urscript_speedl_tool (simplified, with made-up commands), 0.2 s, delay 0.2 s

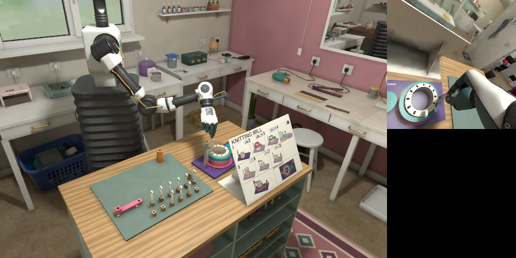R 106 691 1126, 1 100 -4, 18 -4 -98, 0, tips 15 39 125, 16 54 126, 6 45 63, -10 42 56, -22 42 51. Base. Camera 1672, 1 51 86, 100 -2 0

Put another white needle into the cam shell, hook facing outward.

speedl(in_tool([0.001, 0.001, 0.007, 0.01, -0.01, 0.01]), a=5)
rq_move(255)
set_thumb([0.000, 0.000, 0.000])
set_index([0.000, 0.000, 0.000])
set_middle([0.000, 0.000, 0.000])
set_ring([0.000, 0.000, 0.000])
set_little([0.000, 0.000, 0.000])
set_base([0.000, 0.000, 0.00])
